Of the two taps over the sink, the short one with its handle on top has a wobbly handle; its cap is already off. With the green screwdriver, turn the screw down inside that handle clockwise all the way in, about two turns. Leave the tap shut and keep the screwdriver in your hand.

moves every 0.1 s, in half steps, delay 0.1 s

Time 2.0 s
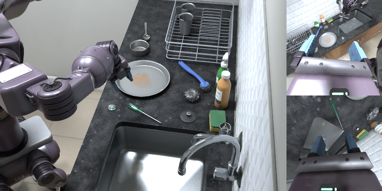C544 R475758531525597501575480563058e437687451 L397686607576531443435534432094e359735694

R534578539462472510500e571456637
R524566538471480508500
R514546531484488506500
R506528523
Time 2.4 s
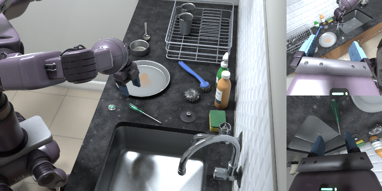C544 R481772539520597483565500576058e449681475 L397686607576531443435534432094e359735694

R502514514
R499504506500500500500
R499500502
hold
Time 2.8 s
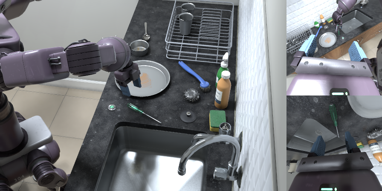C544 R481773541519597483565500576058e450681478 L397686607576530443435534432094e359735694

hold
R500508500 L504504511503496499500e534530476
R502526501499498502500e506496523 L512524517501496503500e601590420
R502550501498498504500e514502536 L529562514493502510500e615632411
R505562504e521516535 L550600520488504516500e570642447
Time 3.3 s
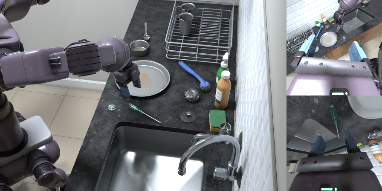C544 R481778540519597483564501577058e451680483 L399692609576532443435532431094e372750682

R500564504499502502500e524532523 L557620534487502518500e515638492
R496548503e521538508 L546608534489500517500e505618504
R496542498500500500500e521544494 L540598528490500515500e506606505
R500536500e518550482 L540590524491500514500e511594505
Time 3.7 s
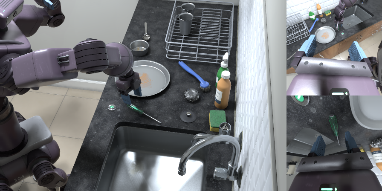C544 R481789541518597483564502576058e456688485 L409714616571536440431518430094e375775682

R500526500501500498500e515556469 L532578520492500512500e520580510
R499504502502500496500e504544464 L516544512495500506500e526544510
R498494499502500496500e498520477
Re497498496
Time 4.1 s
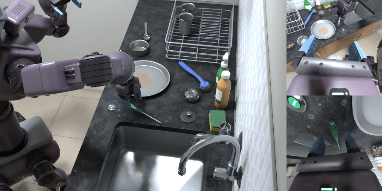C544 R481792541519597483564500577058e457697478 L414724619569537438430512429094e379786683

hold
hold
hold
R502504501500500500494
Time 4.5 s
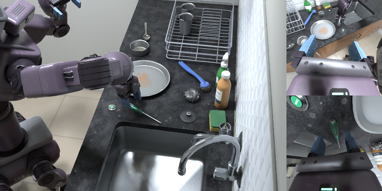C544 R481792540520597483564500576058e457696479 L414724618569537438430512429094e378786683

R499504502
R501510503500498500500
R502514505
R503514504
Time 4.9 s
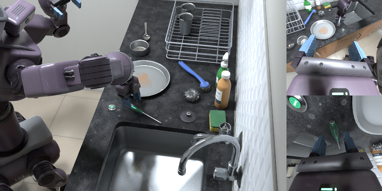C544 R481793541520597483564500577052e458696481 L414724618569537438430512429094e378786683

R501510503500498500500
R501512503
R501512503
R500512500
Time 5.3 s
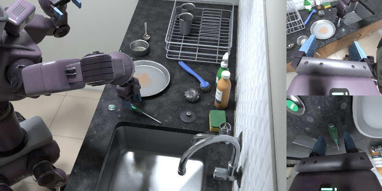C544 R481796542520597483563500578052e459695484 L414724618569537438430512429094e378786683

R500512500
R500512500
R502512501
R500512500
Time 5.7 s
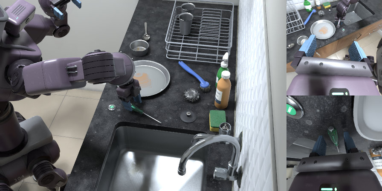C544 R481798542520597483563500578052e460695485 L414724618569537438430512429094e378786683

R500512500
R500512500
R500512500
R498512499
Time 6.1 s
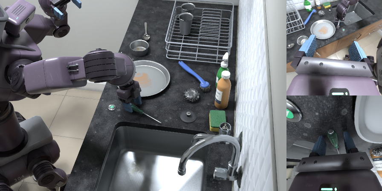C544 R481800542520597483563500578052e461696487 L414724618569537438430512429094e378786683

R500510500
R500500500
hold
hold
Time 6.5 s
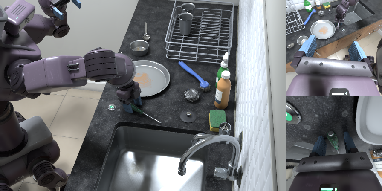C544 R481801542520597484563500578052e461696487 L414724618569537438430512429094e378786683

hold
hold
hold
hold
R500498500500500500460
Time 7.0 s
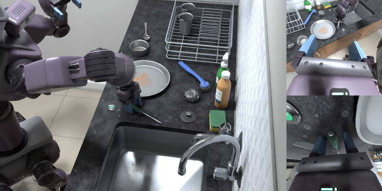C544 R481801542520597483563500578052e461696488 L414724618569537438430512429094e378786683

R500498500500500500460
R500498500500500500460
hold
hold
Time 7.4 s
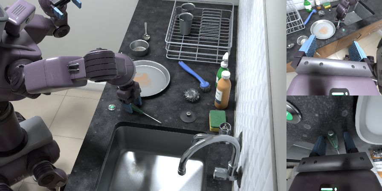C544 R481801542520597484563500578041e461696487 L414724618569537438430512429094e378786683

R500502500500500500460
hold
hold
R500498500
R498486499
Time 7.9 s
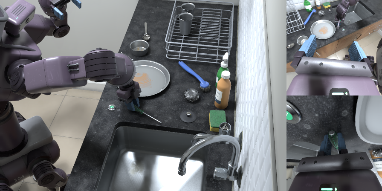C544 R481801542520597483563500578021e461696487 L414724618569537438430512429094e378786683

R498470499
R498450499
R500442500
R500458500
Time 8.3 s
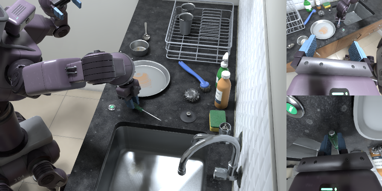C544 R481793541520597484563500578021e457695480 L414724618569537438430512429094e378786683

R500482500
hold
hold
hold
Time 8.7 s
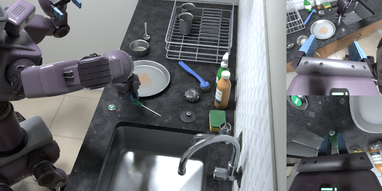C544 R481790541520597483563500578021e457695479 L414724618569537438430512429094e378786683

R513496502
R531492504501502498500
R562482506505506494500
R588472507509512491500
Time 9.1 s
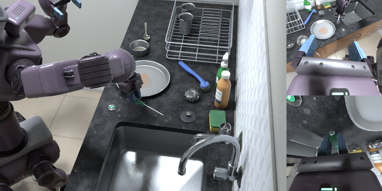C544 R487788542521596484564498577021e457695480 L414724618569537438430512429094e378786683

R613460506511516486500
R627452504515518483500
R632444498519522480500
R631438491522526477500
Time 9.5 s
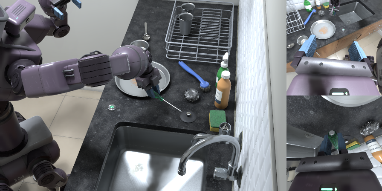C544 R514777543531595492574481565021e457695481 L414724618569537438430512429094e378786683

R629432483527530473500
R623426476533532469500
R615418465540534468500
R604414455546536469500
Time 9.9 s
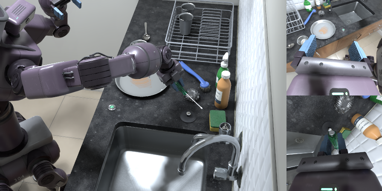C544 R535764538546589503579457544021e456697477 L414724618569537438430512429094e378786683

R590414448550538471500
R578416445553538473500
R565418440554534475500
R553418437557532479500
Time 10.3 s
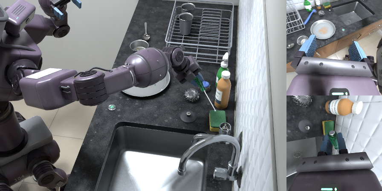C544 R552747527564574518575434504021e453705465 L414724618569537438430512429094e378786683

R542418432558530482500
R535418428562528483500e484584446
R528420425562526486500
R522420419563524489500
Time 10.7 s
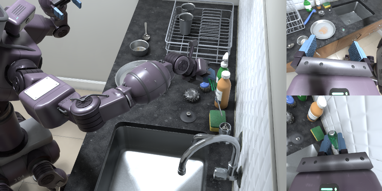C544 R559730513577555532564433462021e450722454 L414724618569537438430512429094e378786683

R514420416564520491500
R510420411565518494500
R504418404566516497500
R500416400566516501500
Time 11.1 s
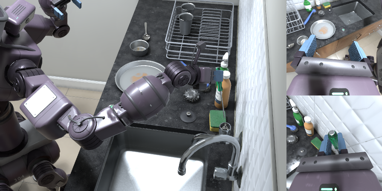C544 R561714495584535542554456428021e448736449 L414724618569537438430512429094e378786683

R495420391562516510500
R494424386556516518500
R494434388542512518500
R497444396531508515500
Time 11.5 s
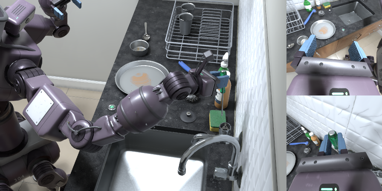C544 R559698472585525545549492413021e448737449 L414724618569537438430512429094e378786683

R505462411515506510500
R513476428
R517490452
R516498472498500499500
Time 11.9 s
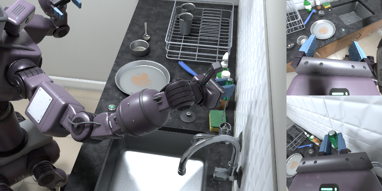C544 R561693457585526545547501412021e450729452 L414724618569537438430512429094e378786683

R510502489
hold
hold
hold
hold
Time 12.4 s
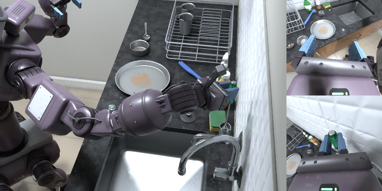C544 R562693456586526545547500412021e451727453 L414724618569537438430512429094e378786683

R503508504
R504514506
R503518508
R503516508
R499510506
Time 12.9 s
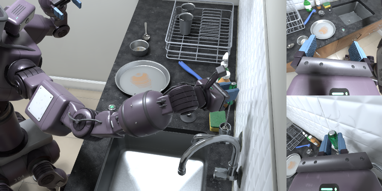C544 R563696457585526545547500412021e451730452 L414724618569537438430512429094e378786683

hold
hold
hold
hold
hold
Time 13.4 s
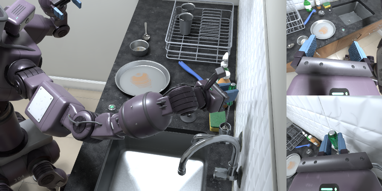C544 R563696457585526545547500412021e450730452 L414724618569537438430512429094e378786683

R501500498
R501502498
R501504498
R500508500
R500508500
R500508500
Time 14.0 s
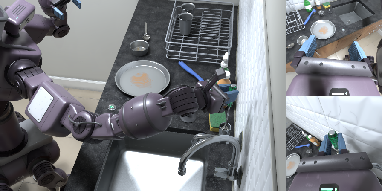C544 R563698457585526545547500412021e450731452 L414724618569537438430512429094e378786683

R500506500
R500508500
R500500500
hold
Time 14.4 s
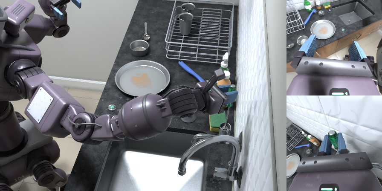C544 R562698457586525545547500412021e450732452 L414724618569537438430512429094e377786683

hold
hold
hold
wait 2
R500504500500504500500
